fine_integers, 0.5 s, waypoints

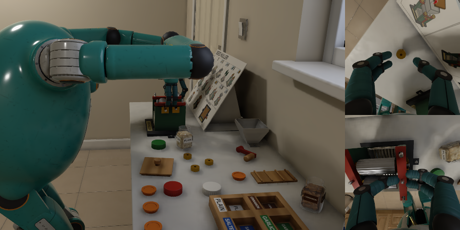R 444 -53 929, 1 2 -100, -34 -94 -2, 11, tips 0 -14 129, 12 14 129, -12 14 129. L 621 230 871, 0 0 -100, 41 -91 0, 45, tips 0 32 145, 12 -31 147, -12 -30 147. Base. Camera -102 -1102 1284, 45 84 -32, 89 -46 2
44447,-5267,92873,-30715,5447,-35,1062,0,-1412,12917,1151,1364,12946,-1151,1357,12948,62124,23043,87146,-30676,-6579,-27,4479,0,3157,14510,1151,-3052,14652,-1151,-3013,14666,0,0,0

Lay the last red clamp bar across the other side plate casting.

44503,-5266,92395,-30705,5433,-39,0,0,-970,12672,1152,906,12693,-1151,898,12695,62139,23065,87124,-30679,-6579,-21,4475,0,3168,14507,1152,-3091,14645,-1151,-3011,14659,3,2,1
